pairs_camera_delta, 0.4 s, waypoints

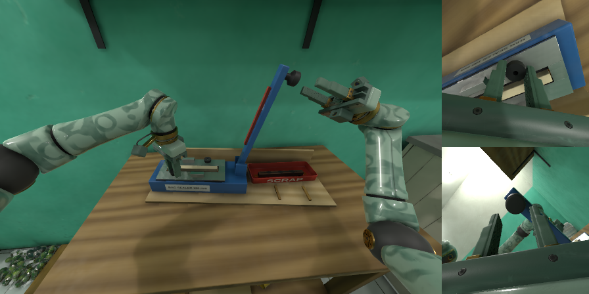R 225 -144 359, -92 -36 -12, -12 -1 99, 40. L -152 78 481, 0 83 56, -75 -37 55, 26. Base. Head 1 34. Camera 434, 0 -83 -56

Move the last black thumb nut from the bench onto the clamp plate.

R: position x=+0 y=+0 z=+0 | L: position x=-1 y=+1 z=+2 rotation rx=-0.1 ry=+0.0 rz=+0.1 grip=-26 | base forward=+0 left=+0 turn_left=+0.0
